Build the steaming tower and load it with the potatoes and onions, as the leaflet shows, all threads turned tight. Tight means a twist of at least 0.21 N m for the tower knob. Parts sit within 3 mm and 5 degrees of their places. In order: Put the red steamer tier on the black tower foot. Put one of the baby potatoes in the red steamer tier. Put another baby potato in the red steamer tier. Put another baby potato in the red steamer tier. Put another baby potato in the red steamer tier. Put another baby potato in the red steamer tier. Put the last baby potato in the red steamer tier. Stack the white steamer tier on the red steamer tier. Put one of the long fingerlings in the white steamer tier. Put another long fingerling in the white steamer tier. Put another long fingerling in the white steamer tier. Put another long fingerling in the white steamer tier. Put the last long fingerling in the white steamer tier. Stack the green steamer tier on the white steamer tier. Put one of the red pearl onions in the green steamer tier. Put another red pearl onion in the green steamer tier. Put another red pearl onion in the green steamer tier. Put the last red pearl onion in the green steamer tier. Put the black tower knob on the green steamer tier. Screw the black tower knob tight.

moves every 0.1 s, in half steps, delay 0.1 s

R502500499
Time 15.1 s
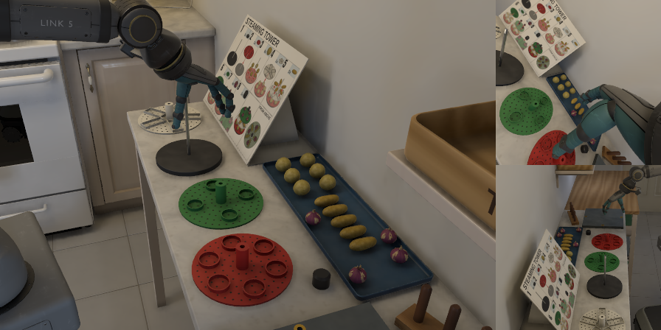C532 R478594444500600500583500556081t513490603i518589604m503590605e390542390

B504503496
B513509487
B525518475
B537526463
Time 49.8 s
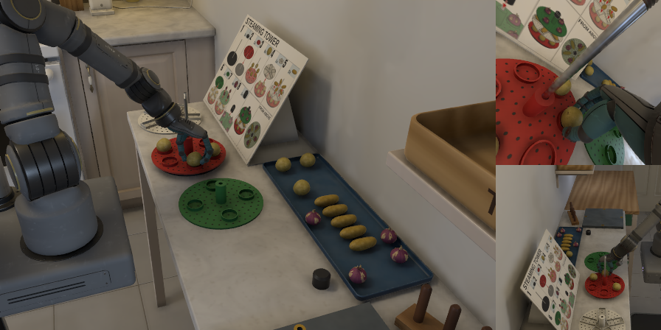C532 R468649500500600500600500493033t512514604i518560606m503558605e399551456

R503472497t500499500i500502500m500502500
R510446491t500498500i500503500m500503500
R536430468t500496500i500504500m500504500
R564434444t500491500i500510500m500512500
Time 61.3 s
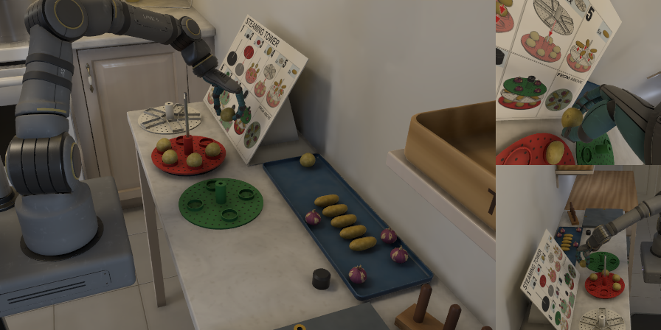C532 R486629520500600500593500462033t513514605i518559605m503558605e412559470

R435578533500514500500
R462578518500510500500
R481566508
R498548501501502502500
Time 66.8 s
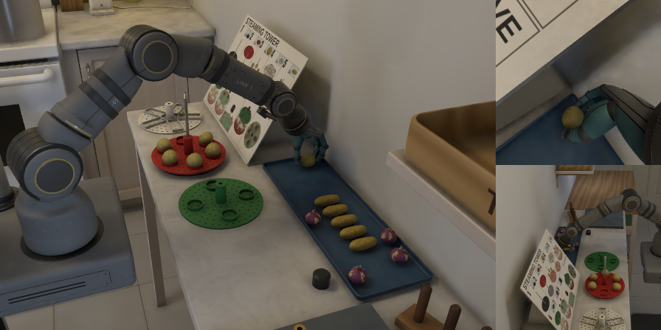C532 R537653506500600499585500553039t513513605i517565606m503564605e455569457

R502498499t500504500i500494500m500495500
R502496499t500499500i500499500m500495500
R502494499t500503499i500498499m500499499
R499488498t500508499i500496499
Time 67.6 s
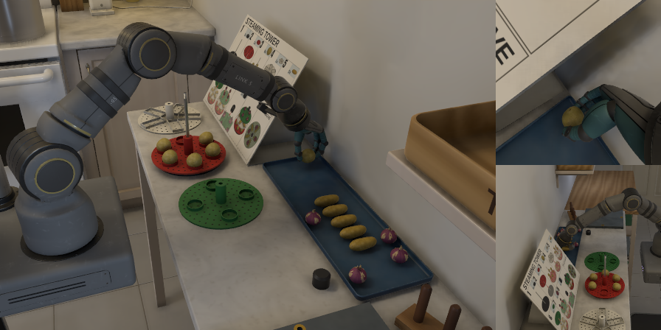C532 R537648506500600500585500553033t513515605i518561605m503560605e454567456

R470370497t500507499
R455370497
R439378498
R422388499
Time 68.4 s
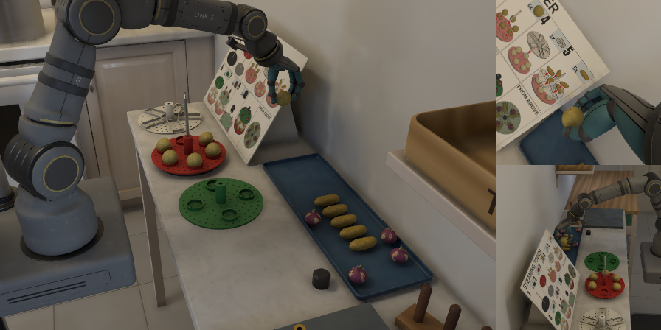C532 R517610507501600500585500553033t513515605i518561605m503560606e433549447

R370466528
R370480532
R371496538
R373512544
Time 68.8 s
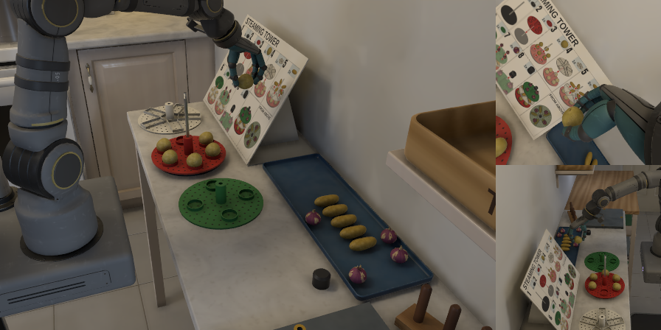C532 R495603511501600500585500552033t513515605i518561605m503560606e421544439

R379530550
R384548553501500502500
R397570551
R410588549
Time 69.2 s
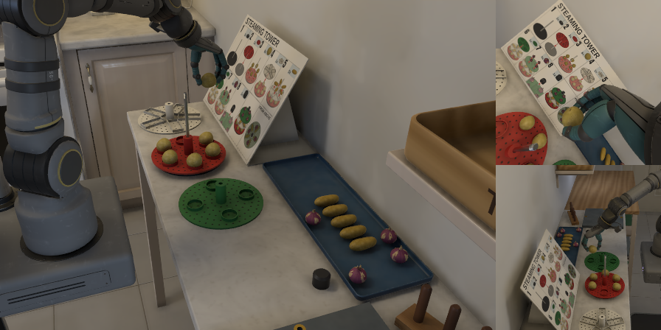C532 R474607520500600500585500553033t513515605i518561605m503560606e417543436

R429606541
R446616536
R463626524
R478626515e493524571
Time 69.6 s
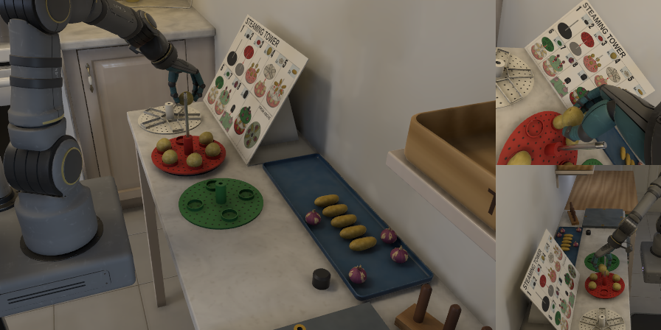C532 R460624528500600500585500552033t513515605i518561605m503560606e416545443

R490610507
R494590502
R500560500
R501540497
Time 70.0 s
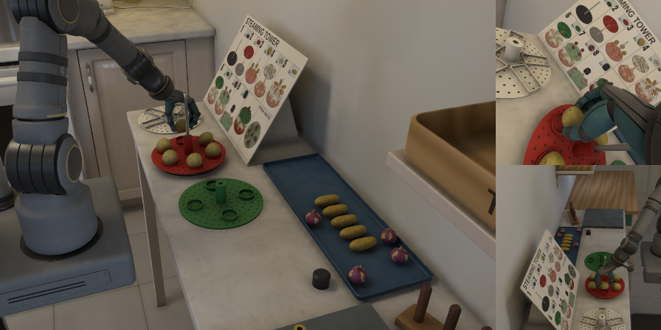C532 R457644530500600500585500553033t513515605i518561605m503560606e415549455

hold
hold
hold
hold
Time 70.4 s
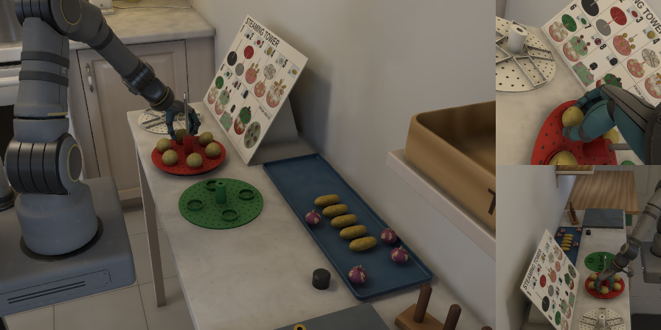C532 R457649530500600500585500553033t513515605i518561605m503560606e415551458

hold
hold
R504498499
hold
hold
Rm501497499
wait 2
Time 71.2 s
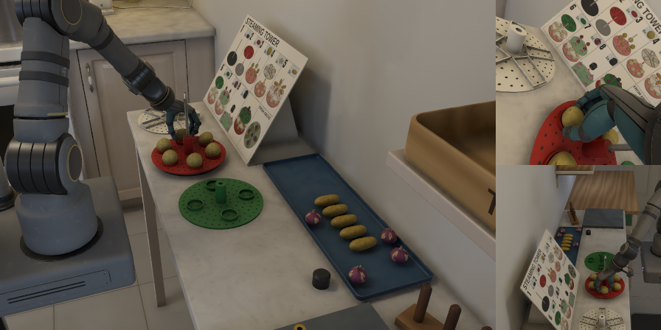C532 R457649530500600500585500553033t513515605i518561605m503560606e415551458

R501500497t500504500i500497500m500499500
R501502497t500501500i499500500m499500500
Rt500499500i500501500m499501500
R502494499t500499500i500502500m500502500
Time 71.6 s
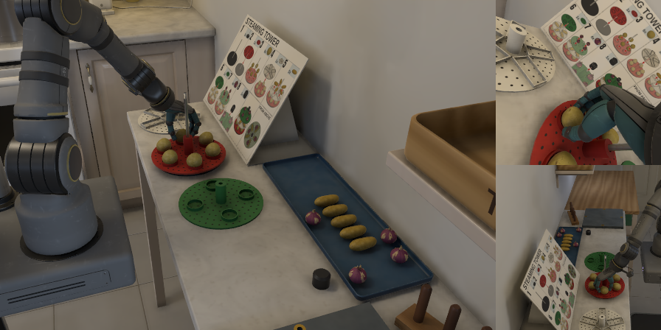C532 R457649530500600500585500553034t513514605i517562606m503560606e415551458

R502470499503498501500t500498500i500502500m500503500
R500442506505494503500t500497500i500503500m500503500
R491424530513486508500t500496500i500505500m500507500
R482422558519478515500t500498500
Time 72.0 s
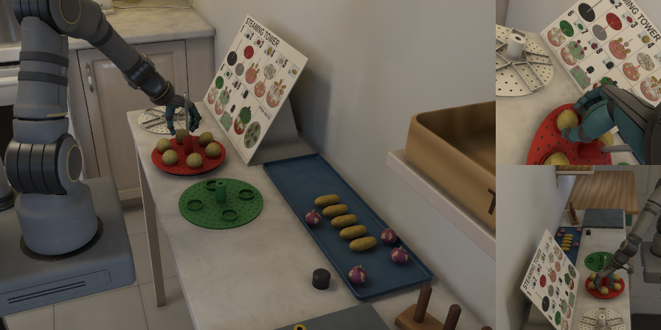C532 R457643531499600502584500554039t513512605i517564606m503563606e416549455

R473436582525472519500
R472454591526468521500
R470472593526468521500
R471486595524468524500
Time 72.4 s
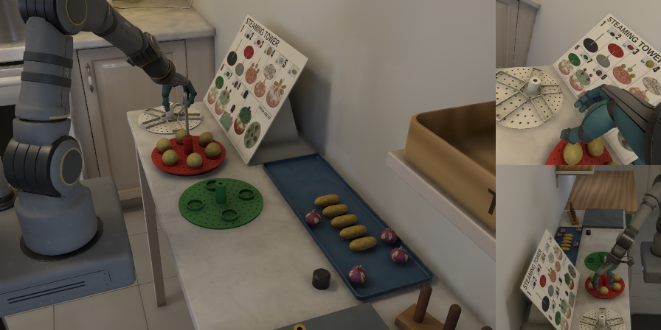C532 R451633545487598514574500567045t513511605i518568606m503568606e419548453

R472496597523468526500
R472508597523468528500
R472524592521470527500
R475540581518474524500
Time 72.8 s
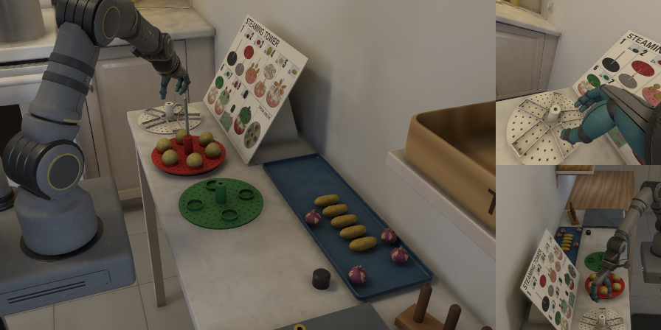C532 R446633562469593522560501580045t513511605i518568606m503568606e431554459

R484546557514482519500
R492542530510488512500
R497526509
R498512501503498503500
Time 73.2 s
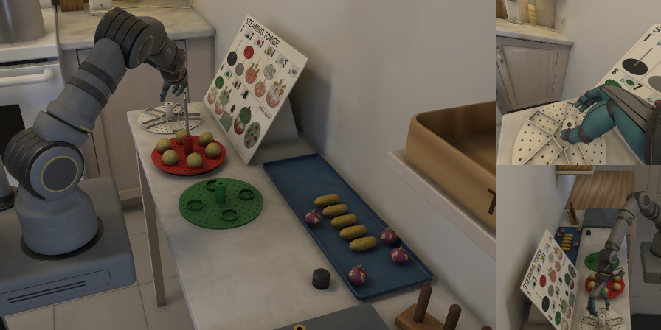C532 R443640572458587525551500586045t513511605i518568606m503568606e443566465

hold
hold
hold
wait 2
R499500498
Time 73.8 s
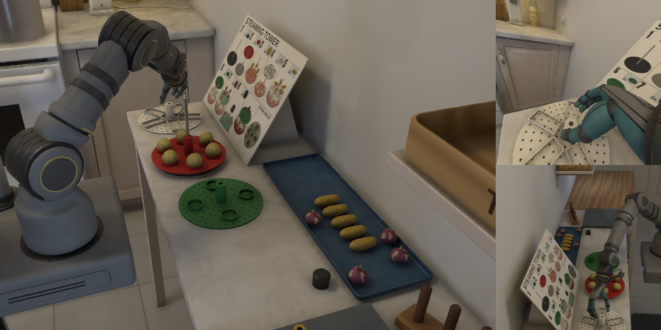C532 R442641572457587526550500586045t513511605i518568606m503568606e445567466

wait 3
R501518497t500504500i500497500m500497500
R501536497t500506500i500495500m500494500
R499548498t500506500i500495500
R499542498t500505500i500494500m500494500
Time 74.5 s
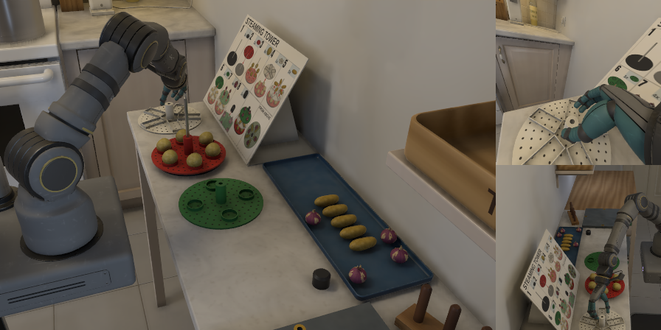C532 R442643572457587525550500586040t513513605i518566606m503566606e445568466

R501526497t500505500i500494500m500494500
R501512497t500505500i500494500m500494500
Rt500505500i500494500m500494500
Rt500505500i500494500m500494500
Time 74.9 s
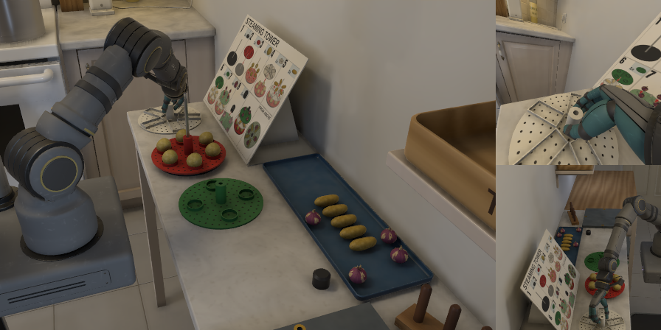C532 R442649572457586526550500586027t513519605i518559606m503559606e446571468

Rt500505500i500494500m500494500
Rt500505500i500493500m500494500
Rt500503499i500497499m500498499
Rt501509497i500494498m500497498
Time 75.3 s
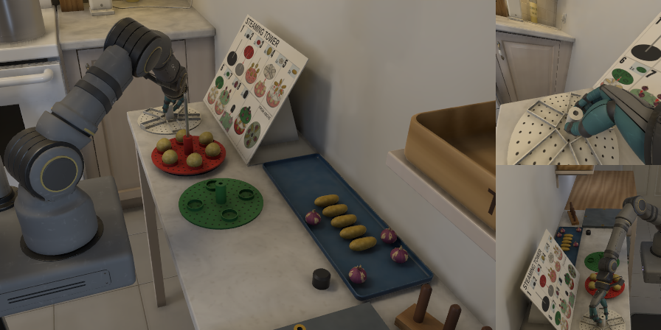C532 R442649572457586526550500586018t513522605i518553606m503553606e446571468

Rt501515495i500492496m501496497
R502496499t501517495i500491497m501495498
R502492499i499491497m501494498
R502486499m500494498
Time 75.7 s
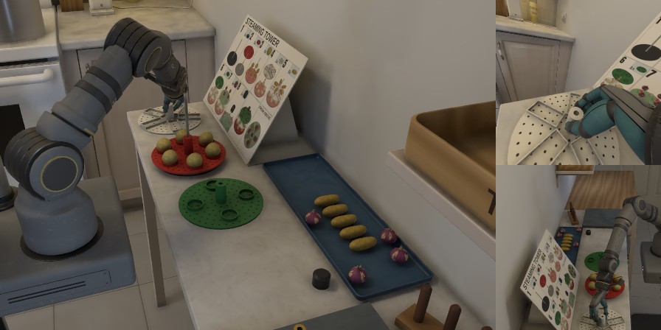C532 R442649572457587525550500586016t513524604i518552605m504553605e446571468

R501468497
R503446495
R505412490
R507388481
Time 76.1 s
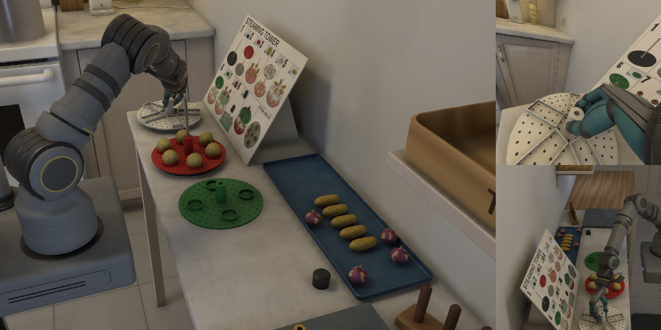C532 R442644572457587526550500586016t513524604i517552605m503553606e445569467

R511372467
R517372453
R523378440
R526384429
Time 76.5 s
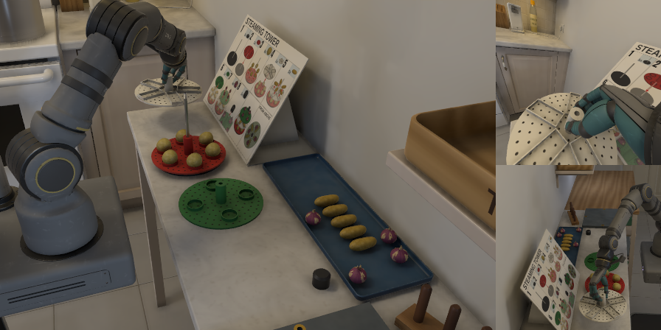C532 R444623566457587526551499586016t513524604i517552605m503553606e443559458

R531392419
R532400408
R536408401
R538416394e452464419
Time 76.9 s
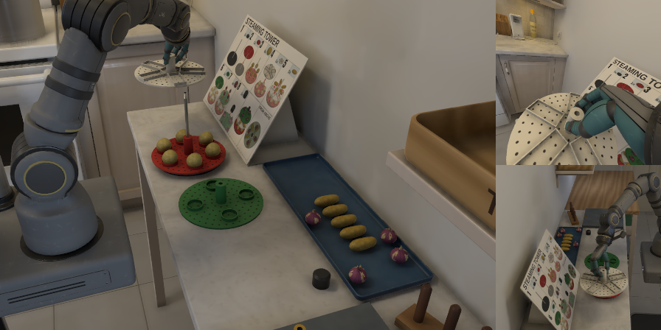C532 R449604552457587526551499586016t513524604i517552605m503553606e439551444

R541426389e434468428
R541438383498500501500e395468457
R541460383496500501500e351478513
R542480386e353492546
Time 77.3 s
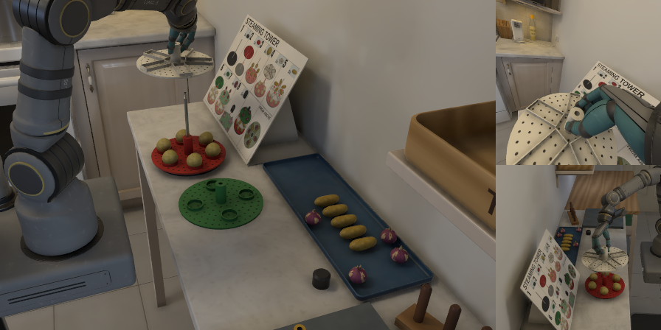C532 R456592533457587526551499586016t513524604i517552605m503553606e427544431

R537506403501498502500
R529532420
R521544445503500501500
R512540471
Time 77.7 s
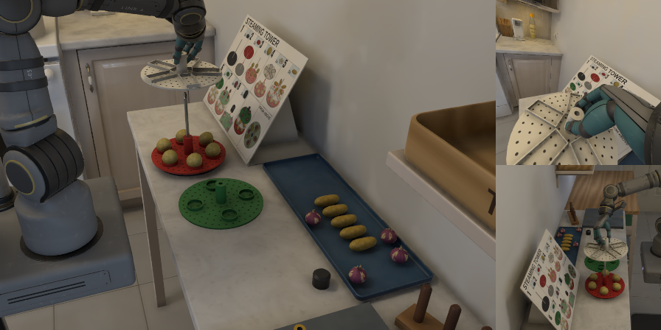C532 R461594517457587525551500586016t513524604i517552605m503553606e408543437

R507526489
R503514497
R501506497
R502502499
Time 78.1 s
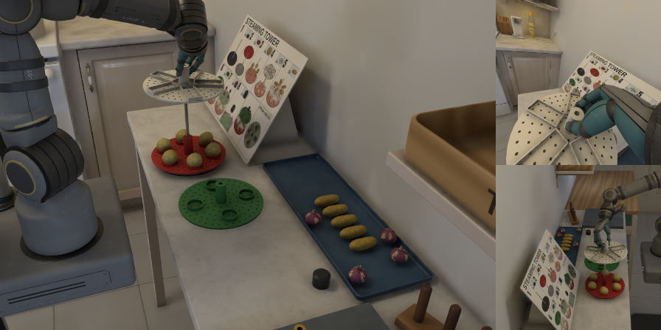C532 R462599515457586526551500586016t513524604i517552605m503553606e408543436

hold
hold
hold
R500504500498502494500
R498510501499502490500
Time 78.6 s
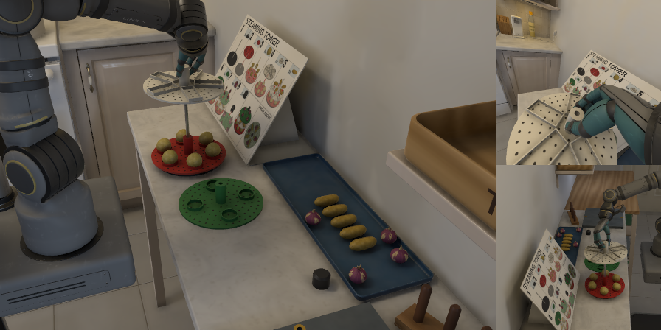C532 R462599515457587525551500586016t513524604i517552605m503553606e408543436

R498516501499502490500
R500520500
R502522499
R502526499
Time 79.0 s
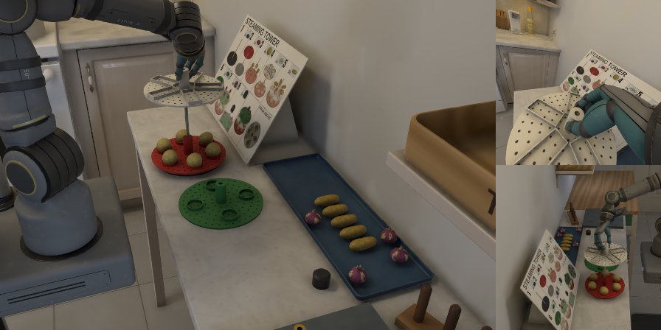C532 R462602515461589525552498586016t513524604i517552605m503553606e406544437

R502534499
R501548497
R501564497
R501578497
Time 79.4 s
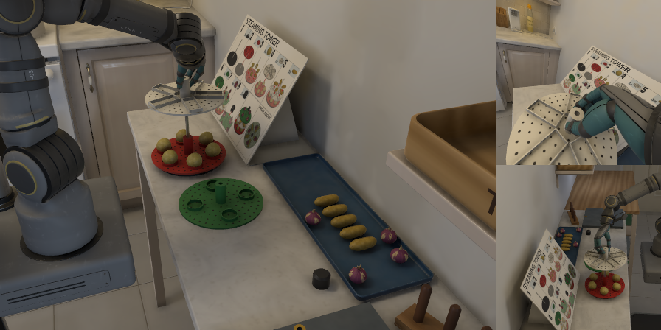C532 R462608515461589525552498585016t513524604i517552605m503553606e409543435

R502584499
R502584499e598510459
R502574499e594516465
R501562497e580518473
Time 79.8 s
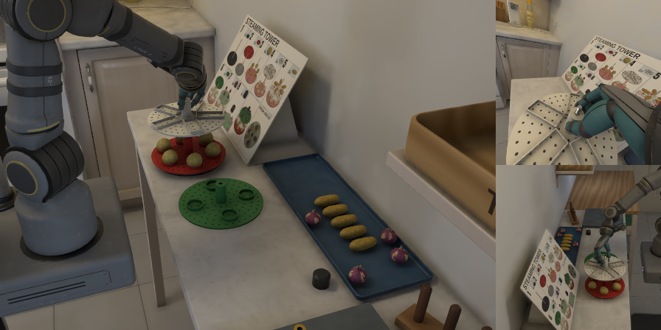C532 R462622515461589525552498586016t513524604i517552605m503553606e423543430

R502546499e556516485
R499532498e537512491
R502516499
hold
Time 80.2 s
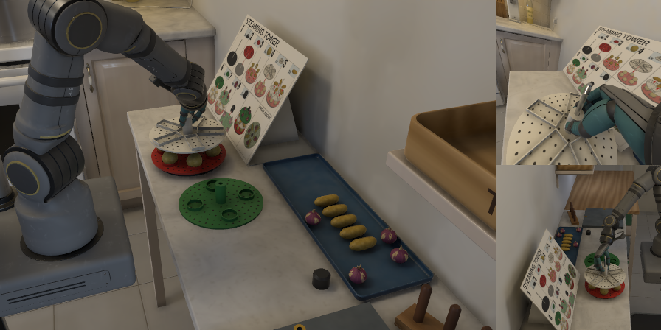C532 R462632515461589525552498586016t513524604i517552605m503553606e435546426

hold
hold
hold
hold
hold
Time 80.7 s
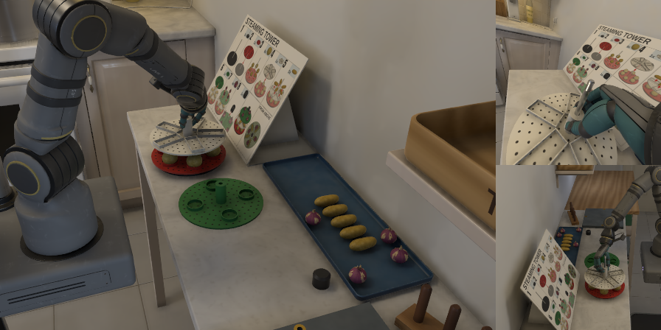C532 R462633515461589525552498585016t513524604i517552605m503553606e436547426

hold
R502498499
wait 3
Rt501508498i500495499m500497499
R502500499t499500500i500499500m500499500
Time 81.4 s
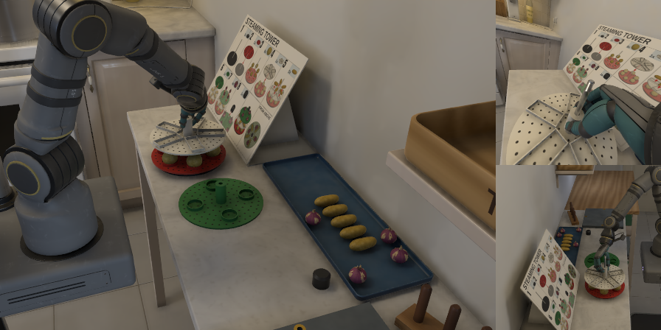C532 R462633515461589525552498585016t513524604i517552605m503553606e436547426

Rt500499500i500501500m500501500
Rt500498500i500502500m500502500
Rt500498500i500502500m500503500
R503496497t500498500i500503500m500503500
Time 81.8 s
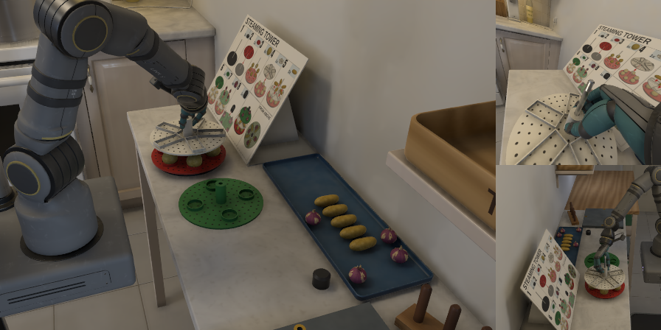C532 R462633515461589525552498586020t512522605i518554606m503555606e436547426

R510476493t500493500i500509500m500508500
R522456485499500498500t500491500i500511500m500510500
R545444471496494495500
R567446458493486490500
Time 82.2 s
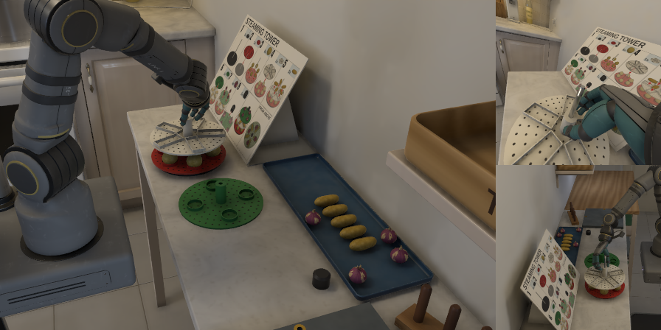C532 R464628514462589525552498586036t512515605i518563606m503563606e433546426

R590462447491478486500t501499500
R604480438490472482500
R609498434491468478500
R609510433490466476500
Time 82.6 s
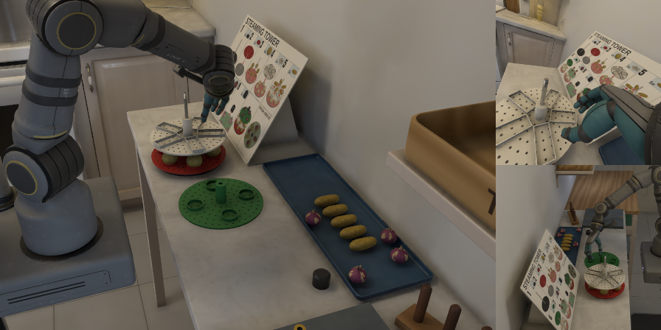C532 R480622505467593516540498592041t513513605i518566606m503566606e433546425

R604516436490466474500
R601518439492466475500
R597520442494466475500
R595522441496466474500
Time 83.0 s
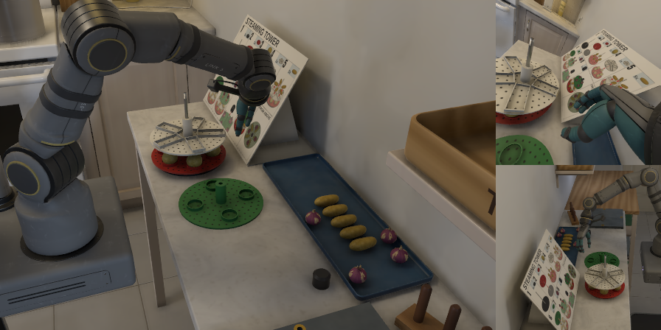C532 R498625493480598505520499598041t513513605i518566606m503566606e445552421

R593524442495466472500
R593528442497466471500
R593530442499464471500
R594536439502464472500
